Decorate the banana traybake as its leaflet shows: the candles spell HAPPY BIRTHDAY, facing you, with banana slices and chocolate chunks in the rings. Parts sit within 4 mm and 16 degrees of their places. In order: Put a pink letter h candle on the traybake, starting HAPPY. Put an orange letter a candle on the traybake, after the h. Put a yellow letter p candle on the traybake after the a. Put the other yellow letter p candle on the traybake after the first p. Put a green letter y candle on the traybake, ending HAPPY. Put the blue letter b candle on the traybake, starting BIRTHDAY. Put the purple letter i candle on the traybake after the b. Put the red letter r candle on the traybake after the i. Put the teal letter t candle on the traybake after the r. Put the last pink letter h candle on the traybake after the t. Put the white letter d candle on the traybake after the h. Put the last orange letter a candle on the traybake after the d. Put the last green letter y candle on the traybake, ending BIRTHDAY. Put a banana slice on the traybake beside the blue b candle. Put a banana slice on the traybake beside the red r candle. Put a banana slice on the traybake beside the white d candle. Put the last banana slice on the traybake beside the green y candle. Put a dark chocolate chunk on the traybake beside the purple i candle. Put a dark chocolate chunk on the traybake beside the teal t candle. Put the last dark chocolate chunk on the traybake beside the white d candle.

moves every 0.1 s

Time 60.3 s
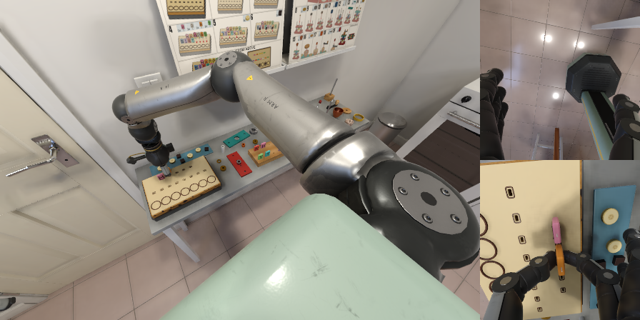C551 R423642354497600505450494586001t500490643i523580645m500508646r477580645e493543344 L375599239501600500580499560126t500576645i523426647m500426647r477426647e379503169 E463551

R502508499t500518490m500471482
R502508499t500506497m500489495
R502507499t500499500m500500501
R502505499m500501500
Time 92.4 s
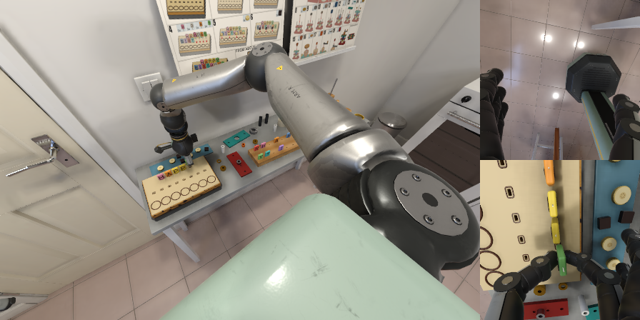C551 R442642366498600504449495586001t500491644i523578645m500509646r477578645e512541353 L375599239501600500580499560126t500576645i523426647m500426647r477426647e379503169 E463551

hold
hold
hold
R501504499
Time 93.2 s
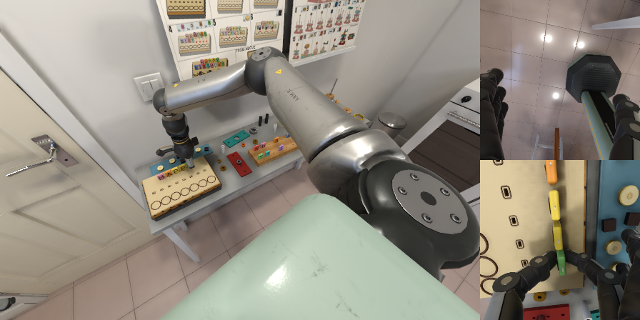C551 R442646365497600504449495586004t500489644i523578645m500511647r477578645e511544353 L375599239501600500580499560126t500576645i523426647m500426647r477426647e379503169 E463551

R501502499
R501501499t500500499m500500499
Rt500497499m500502499
Rt500493500i500508496m500506499r500508496
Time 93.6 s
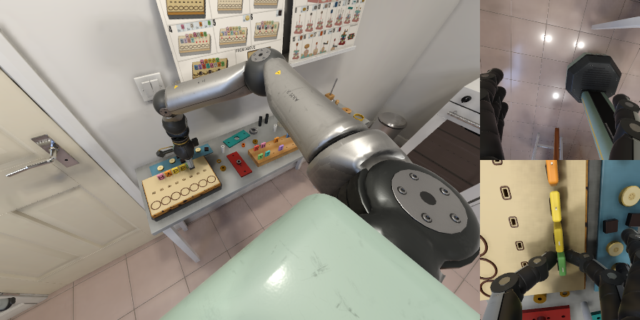C551 R442646365497600504449495586008t500487644i523578645m500513646r477578645e511544353 L375599239501600500580499560126t500576645i523426647m500426647r477426647e379503169 E463551

Rt500492501i500513493m500506500r500513493
Rt500494501i500514492m500504500r500514492
Rt500497501i500513491r500513491
R501498500i500511492r500511492
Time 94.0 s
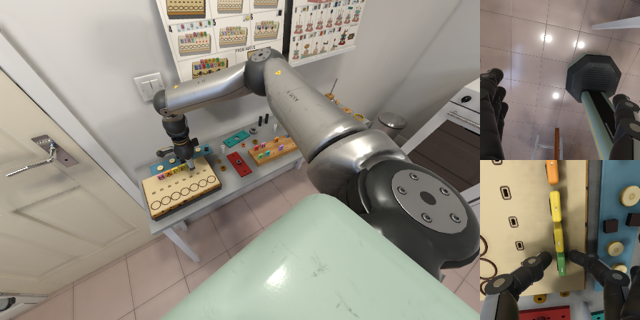C551 R442646365497600504449495586019t500481645i523594635m500518646r477594635e511544353 L375599239501600500580499560126t500576645i523426647m500426647r477426647e379503169 E463551

R501494500i500508494r500508494
R501484500i500505496r500505496
R509477503i500504497r500504497
R527477511
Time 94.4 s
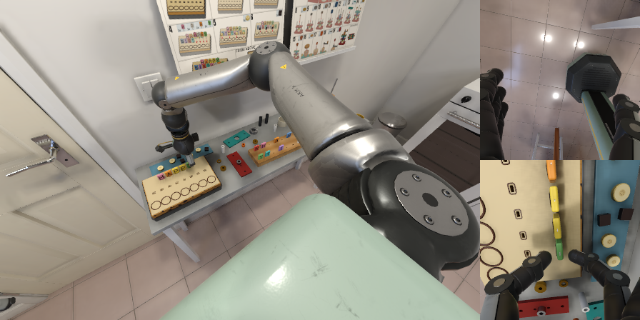C551 R445639367497600504449495586019t500481645i523602629m500518646r477602629e514541353 L375599239501600500580499560126t500576645i523426647m500426647r477426647e379503169 E463551

R546483519e540487509
R556491524e546490508
R559498526
R559500526500501499500
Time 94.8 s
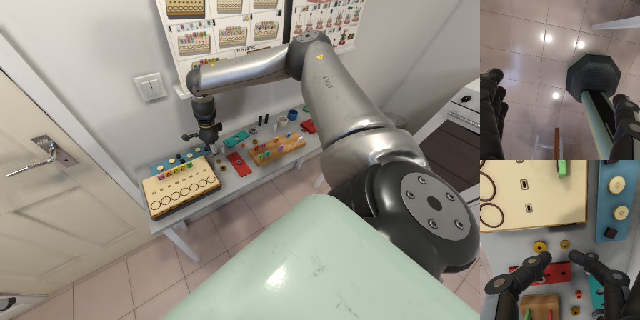C551 R468636377497600504450495586019t500481645i523603629m500518646r477603629e534537357 L375599239501600500580499560126t500576645i523426647m500426647r477426647e379503169 E463551

R559499526
R559500525e546499497
R558500525500501500500e542500495
R558499525e540502493
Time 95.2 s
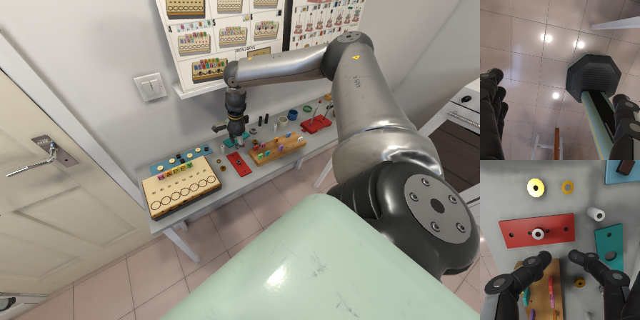C551 R494636389497600504451495587019t500481645i523603629m500518646r477603629e555538356 L375599239501600500580499560126t500576645i523426647m500426647r477426647e379503169 E463551

R559499526e536503492
R558499525e533504491
R558499525500501500500e531505490
R559500525e527505490
